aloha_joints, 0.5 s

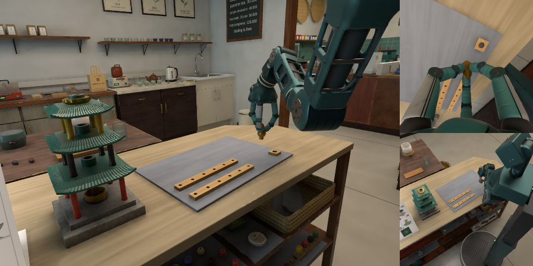R joints 66 19 101 21 -86 151, 298 -396 115, 0 -1 -100, -85 53 0, 13, tips 0 -13 152, 14 8 152, -14 8 152. Torso joints 758. Base. Camera 164 429 360, 40 -87 -30, -91 -40 -4
[1.151, 0.340, 1.765, 0.364, -1.497, 2.635, 0.09, 0.000, -0.013, 0.152, 0.014, 0.008, 0.152, -0.014, 0.008, 0.152, 0.758, 0.000, 0.000, 0.000]

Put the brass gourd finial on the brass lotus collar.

[0.890, 0.415, 1.903, 0.351, -1.692, 2.733, 0.00, 0.000, -0.003, 0.147, -0.001, 0.001, 0.144, -0.001, 0.001, 0.145, 0.758, 0.000, 0.000, 0.000]
